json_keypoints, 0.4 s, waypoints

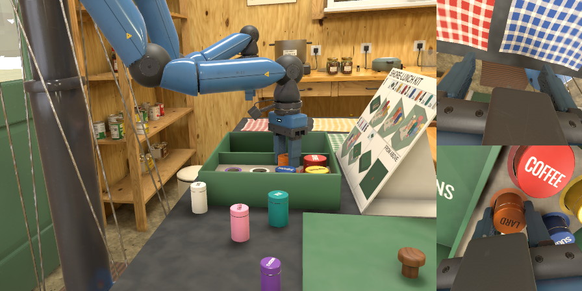R 536 -58 63, -1 0 -100, 64 -77 0, 43. L 387 468 156, 0 0 -100, 0 -100 0, 94. Base. Camera 550 -953 357, -20 94 -27, 98 19 -5
{"right": {"points": [536.4, -58.1, 183.2, 515.6, -34.0, 63.3, 555.9, -82.5, 63.1]}, "left": {"points": [387.5, 468.0, 276.5, 387.4, 411.1, 156.4, 387.4, 525.1, 156.5]}, "base": [0.0, 0.0, 0.000]}

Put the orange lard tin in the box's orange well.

{"right": {"points": [536.6, -58.0, 180.7, 511.1, -28.1, 60.8, 561.0, -88.1, 60.6]}, "left": {"points": [387.4, 468.1, 276.4, 387.3, 411.1, 156.4, 387.4, 525.1, 156.5]}}
